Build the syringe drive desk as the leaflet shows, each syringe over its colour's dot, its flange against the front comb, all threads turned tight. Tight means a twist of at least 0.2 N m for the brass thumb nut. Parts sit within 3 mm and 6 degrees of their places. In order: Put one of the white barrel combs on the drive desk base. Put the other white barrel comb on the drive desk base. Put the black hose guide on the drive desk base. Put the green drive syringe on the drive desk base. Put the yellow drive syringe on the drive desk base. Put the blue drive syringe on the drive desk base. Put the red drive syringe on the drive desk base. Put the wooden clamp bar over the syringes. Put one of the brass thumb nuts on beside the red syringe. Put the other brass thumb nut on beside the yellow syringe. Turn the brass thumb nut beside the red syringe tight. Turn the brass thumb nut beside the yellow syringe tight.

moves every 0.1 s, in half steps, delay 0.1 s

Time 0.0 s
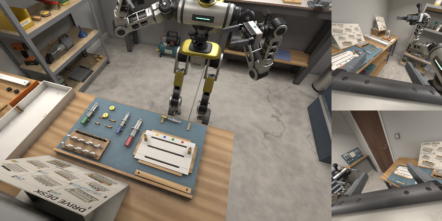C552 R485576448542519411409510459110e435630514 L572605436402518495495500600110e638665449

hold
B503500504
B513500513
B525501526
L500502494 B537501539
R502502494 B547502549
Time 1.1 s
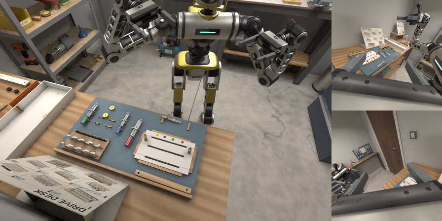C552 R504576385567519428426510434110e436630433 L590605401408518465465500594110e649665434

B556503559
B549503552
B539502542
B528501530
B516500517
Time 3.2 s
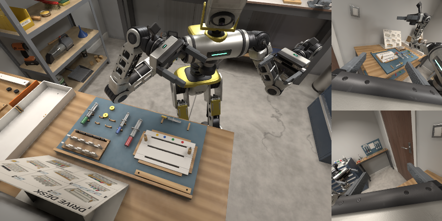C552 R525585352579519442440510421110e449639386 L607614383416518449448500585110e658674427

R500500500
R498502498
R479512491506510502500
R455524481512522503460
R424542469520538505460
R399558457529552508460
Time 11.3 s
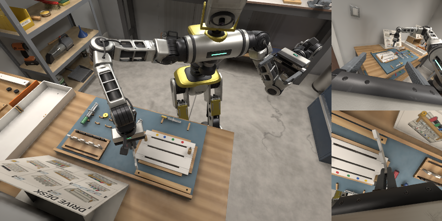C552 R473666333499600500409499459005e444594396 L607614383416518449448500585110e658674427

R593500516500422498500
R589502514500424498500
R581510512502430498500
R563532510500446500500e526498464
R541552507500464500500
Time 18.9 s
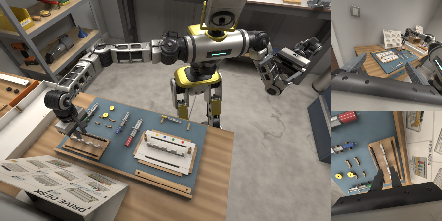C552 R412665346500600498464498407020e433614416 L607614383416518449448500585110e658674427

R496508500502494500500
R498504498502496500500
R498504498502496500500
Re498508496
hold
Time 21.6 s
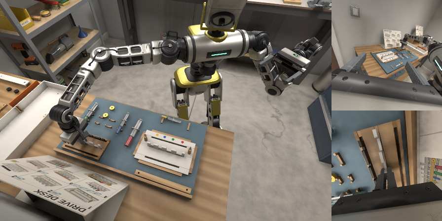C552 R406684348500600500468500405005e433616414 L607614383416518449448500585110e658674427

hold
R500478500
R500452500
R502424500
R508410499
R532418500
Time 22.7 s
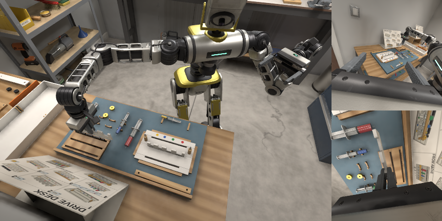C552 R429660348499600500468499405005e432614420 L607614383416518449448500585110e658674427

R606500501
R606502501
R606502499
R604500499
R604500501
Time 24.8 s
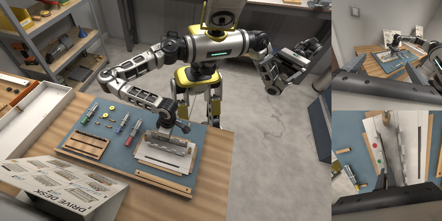C552 R504679349500600500468500405005e444625388 L607614383416518449448500585110e658674427

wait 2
R498508498
R498516498
R500520500
R500518500
R500516500
R500514500
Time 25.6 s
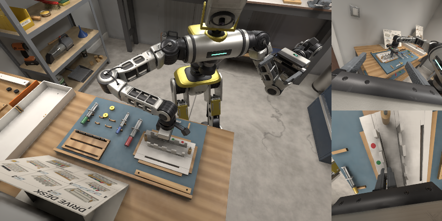C552 R504683349500600500468500405005e444626389 L607614383416518449448500585110e658674427

R500510500
hold
hold
R500502500502500500515
hold
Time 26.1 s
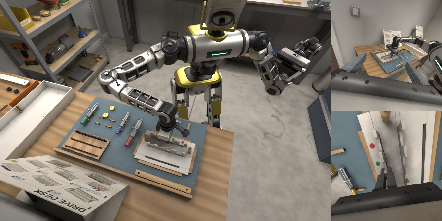C552 R504684349500600500468500405017e444627389 L607614383416518449448500585110e658674427

R500502500500500500500
hold
hold
hold
R500476500
R496452500
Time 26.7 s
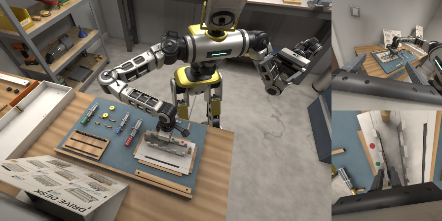C552 R504684349500600500468500405020e444626389 L607614383416518449448500585110e658674427

R476438502
R450436503500500500504
R422456505
R404482509
R396496509
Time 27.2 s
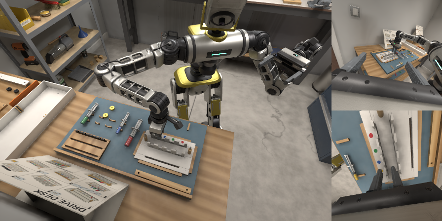C552 R491670349500600500468500405024e437620401 L607614383416517449448500585110e658674427

R394498509
R394496507
R394496509
R394498509
R394498509e495490544
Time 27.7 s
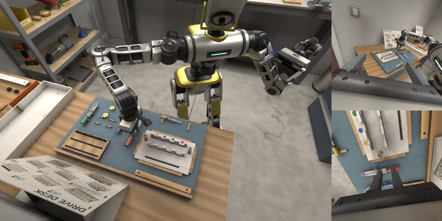C552 R462669352501600500468500405024e433613419 L607614383416517449448500585110e658674427

R394498507
R396496507
R394498509
R394496509
R396496509
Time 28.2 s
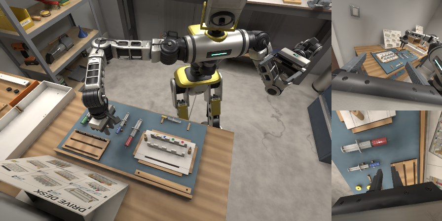C552 R433668354501600500468500405024e432611426 L607614383416517449448500585110e658674427

R402496509
R424498505
R448500504
R474500500
hold
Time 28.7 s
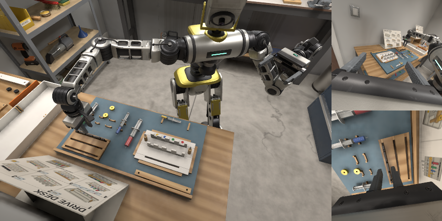C552 R413668356501600500468501405024e432611425 L607614383416518449448500585110e658674427

R500500500
hold
hold
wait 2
R494520502
R490542507e498510502
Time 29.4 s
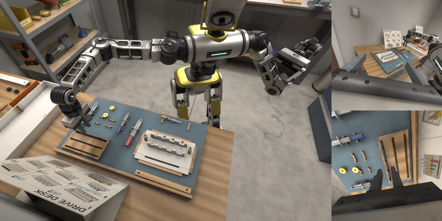C552 R412669356500600500468500405024e432611425 L607614383416518449448500585110e658674427

R487560509e500506500
R486566507e500504496
R490558507500500502500
R496540500
R500522500
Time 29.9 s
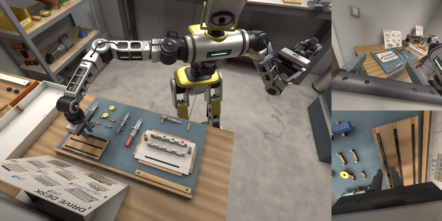C552 R409684358500600500468500405024e432613424 L607614383416518449448500585110e658674427

hold
hold
R500500500500500500476
hold
hold
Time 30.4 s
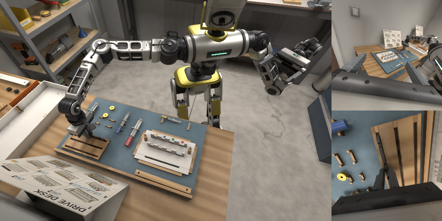C552 R409685357500600500468500405005e432613424 L607614383416518449448500585110e658674427

hold
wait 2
R500476500
R506454498
R533452480
R561466458
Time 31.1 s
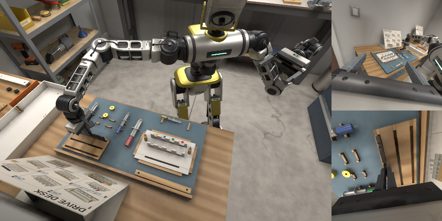C552 R412678356500600500468500405005e432612424 L607614383416517449448500585110e658674427

R580482444
R588496442
R590502444
R592502445
R595500449
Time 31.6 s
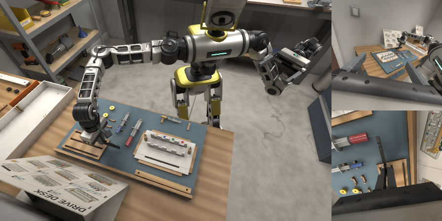C552 R436676341499600500468500405005e433616413 L607614383416518449448500585110e658674427

R597500453
R599502459
R600502465
R602500469
R605500475
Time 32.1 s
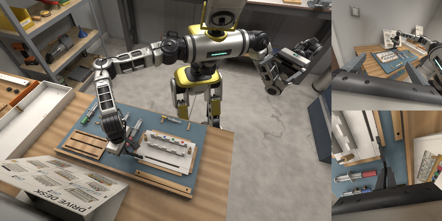C552 R463676330499600500468500405005e438621398 L607614383416518449448500585110e658674427

R605502479e528510444
R605502481e532508444
R603500483e536510443
R597504485
R569512487
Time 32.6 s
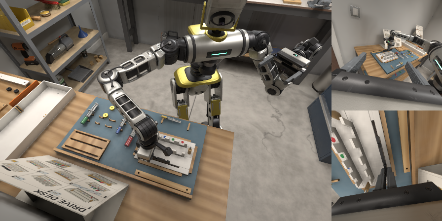C552 R491677325499600500468500405005e448625383 L607614383416518449448500585110e658674427

R538520493
R514516499
R504506500
hold
hold
hold
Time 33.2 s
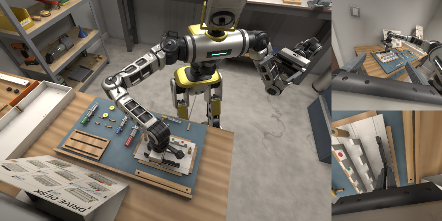C552 R496679324500600500468500405005e450626380 L607614383416518449448500585110e658674427

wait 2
R498508500
R498518500
R498520500
R500518500
R502516500
R500516500
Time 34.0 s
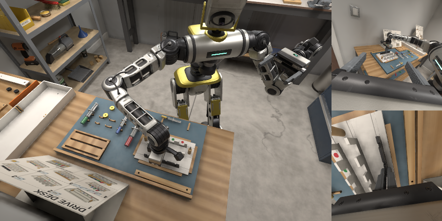C552 R496683324499600500468500405005e450628380 L607614383416518449448500585110e658674427

R498510500
hold
hold
R500504500500500500515
hold
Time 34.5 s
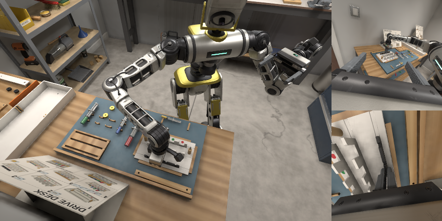C552 R496685324500600500468500405014e450628380 L607614383416518449448500585110e658674427

hold
hold
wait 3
R500482500
R500464500
R500448500
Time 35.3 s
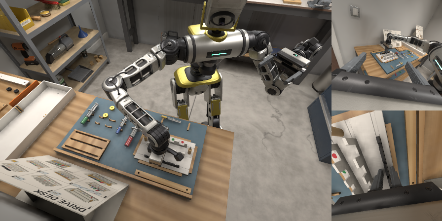C552 R496682324500600500468500405020e450627380 L607614383416518449448500585110e658674427

R500440500
R500448500
R500464500
R500482500
hold
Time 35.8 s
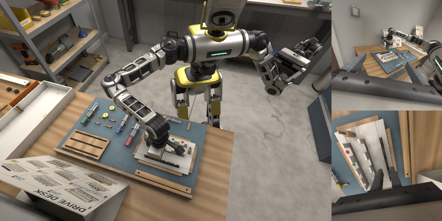C552 R496670324500600500468500405020e450624380 L607614383416518449448500585110e658674427

hold
hold
B499500497
B499500489
B500500477
B500500465
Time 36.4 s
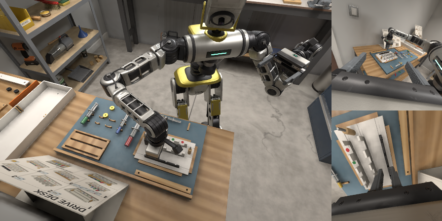C552 R491670327500600500465500406020e448624383 L604614382414517452451500587110e657674424

R498500500 L498500498 B500500454
R498500502 B500500444
R498500502 B500500436
B500500430
B500500426
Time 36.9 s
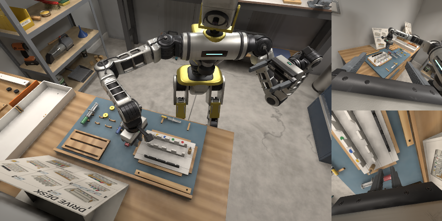C552 R466670345500600500445500416020e435624409 L588614373406518471471500596110e649674403

B500500424
B500500423
B500500425
B500500429
B500500435
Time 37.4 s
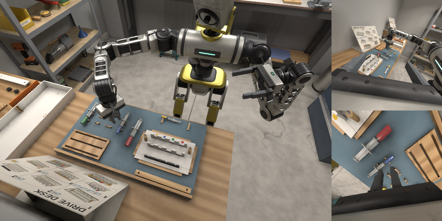C552 R440670375500600500424500435020e429624446 L565614368402518499499500600110e632674379

R500500500 B500500442
B500500451
B500500461
B500500473
R502500498 L502500500 B500500485
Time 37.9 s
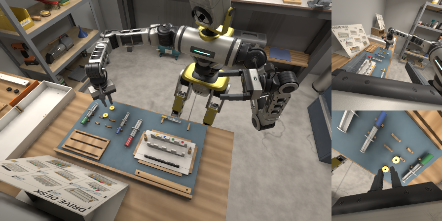C552 R428670396500600500414500449020e430624468 L551614368403518516516500599110e618674368

R502500496
hold
hold
hold
R498480500498502500500
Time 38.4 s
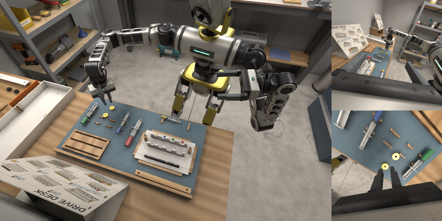C552 R428670397500600500414500450020e430624468 L550614368403518517517500599110e618674368

R496462498494504500516
R481468491482516497500
R465490484468532496500
R451508481456544495500
R444516480448548496500
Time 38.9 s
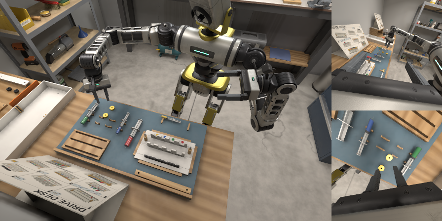C552 R421666394500598478405493470036e430623477 L550614368403518517517500599110e618674368

R440518480446550496500
R438516480446550496500
R436514480446550496500
R439514482448550496500
R449512487458540497500
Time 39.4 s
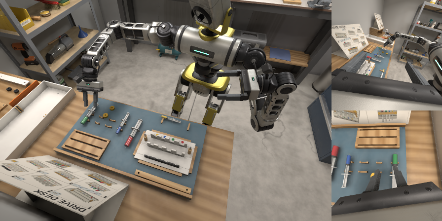C552 R404670389483576438402495521036e434622492 L550614368403518517517500599110e618674368

R465508492470528498500
R484504495482514499500
R496502498
hold
hold
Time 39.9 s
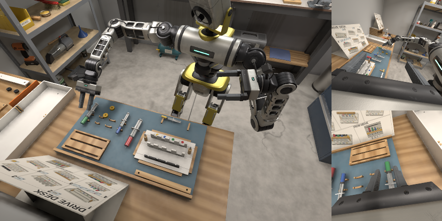C552 R400671388475567430406500533036e435622494 L550614368403518517517500599110e618674368

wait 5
R500500498
hold
hold
hold
R498516496
R497534492500498500500
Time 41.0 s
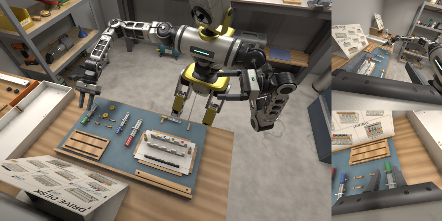C552 R400672387475566430406500533036e434623494 L550614369403518517517500599110e618674368

R497550492
R497552492500496500500
R498544496
R500534498
R500518500
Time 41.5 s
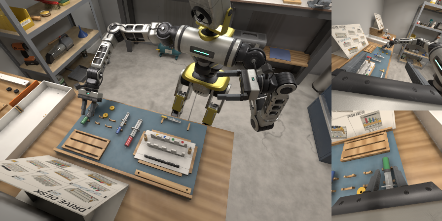C552 R399684385477567429405500531036e434627490 L550614368403518517517500599110e618674368

hold
hold
R500498500500500500464
hold
hold
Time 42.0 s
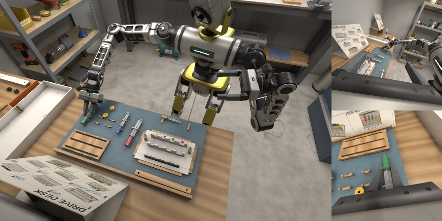C552 R399685385477567429405500531021e434627490 L550614368403518517517500599110e618674368

R500500500
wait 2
R500476500
R500448500
R504420498
R514410493
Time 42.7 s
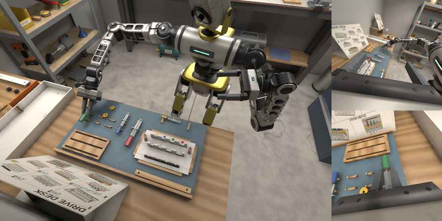C552 R399675385477566429405500531020e434624492 L550614368403518517517500599110e618674368

R545426481
R574452467
R591476458
R597492455e490506467
R599500455e489510459
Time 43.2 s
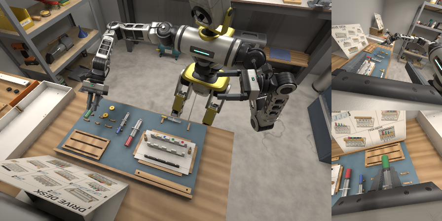C552 R419663377477567429405500531020e433624488 L550614368403518517517500599110e618674368

R601500455e490522447
R601502457
R599502457
R599500455
R601500455500502500500
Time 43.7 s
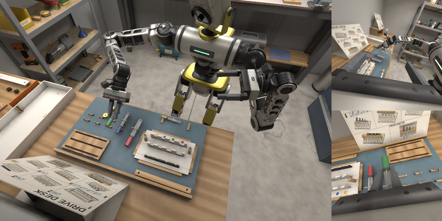C552 R446663365477567429405500531020e431632470 L550614368403518517517500599110e618674368

R601500455e509526403
R599500455e517520401
R599500455
R599500455
R599500457
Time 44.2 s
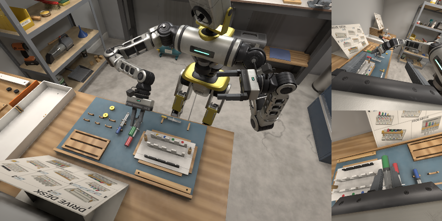C552 R473663353476566429405500532020e437639443 L550614368403518517517500599110e618674368

R599500457
R599500455e561508404
R599502455e566502409
R593512459
R582524466e560502440
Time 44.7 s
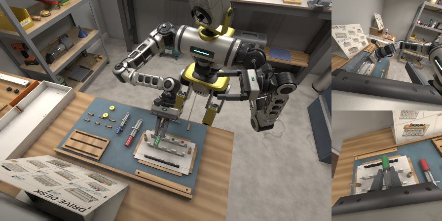C552 R500664341476567429405500532020e454642418 L550614368403518517517500599110e618674367

R549536481e532494468
R516540493e510500493
R500528500500500498500e500506504
hold
hold
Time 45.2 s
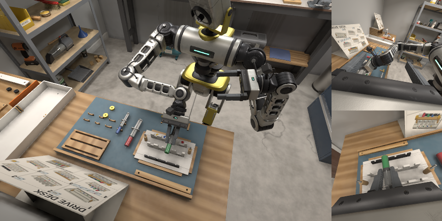C552 R506671338476567429405500533020e458642414 L550614368403518517517500599110e618674368

hold
hold
R500500500
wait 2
R500514504
R501526508
R500530506
R500528502
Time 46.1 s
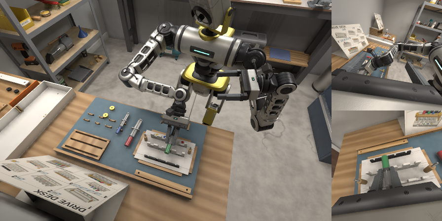C552 R506675339476567429405500532020e458644416 L550614368403518517517500599110e618674368

R500524498e498502502
R498516496e498494498
R498508496e498494498
hold
hold
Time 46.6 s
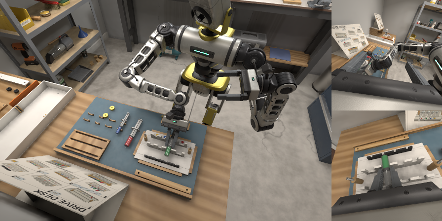C552 R506680339476567429405500532020e458644416 L550614368403518517517500599110e618674368

hold
R500500500500500500510
hold
hold
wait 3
R500480502 L482514499500502496500
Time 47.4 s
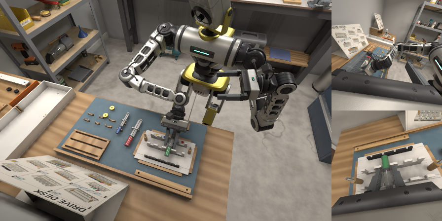C552 R506679339476567429405500532030e458644416 L550614368403518517517500599110e618674368

R494460504 L462530497497502492460
R467454516500498500500 L440546496497502488460
R438458532500496502500 L425556495497504486460
R423466541500494500500 L417562494497504484460
R417474544500494500500 L417566494497504482463
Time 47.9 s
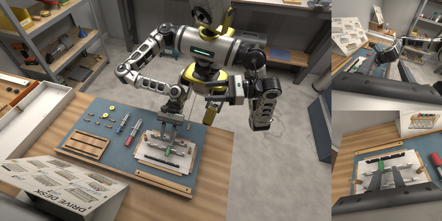C552 R497670344477566429405500530030e448638424 L536624367406527519520500598050e613676368

R415478546500494500500e436472587 L420568498495504482500e462506501
R415480546500494500500e444470592 L422572503495504482500e458508503
R415478546500494500500e453472598 L429578513494504478500e466508504
R417478546e461472601 L439584520494504478500e472508508
R417478546500496500500 L452588529494506476500e483510513
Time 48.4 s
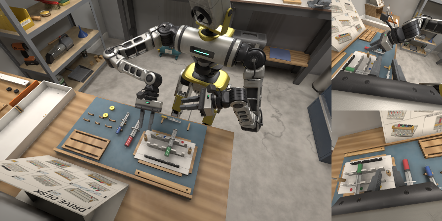C552 R474664356481566428403500525030e433631450 L515644369413544522524500597028e604678369

R417478546502494500500 L467594538494506476500e489512519
R415476546502494500500 L477592548492506476500e496514522
R415478546500494500500 L487586549492506476500e498514522
R417478544500494500500 L493566541495504482500e497510516
R423480541500496500500 L494546528497502488500e497508512
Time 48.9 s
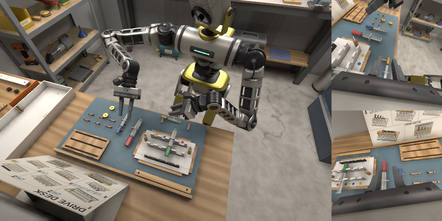C552 R451658369485567427402500520030e430623477 L508668380426563523530500595028e602681375

R438484532500496500500 L497524514498502494500
R457490523
R479494511
hold
hold
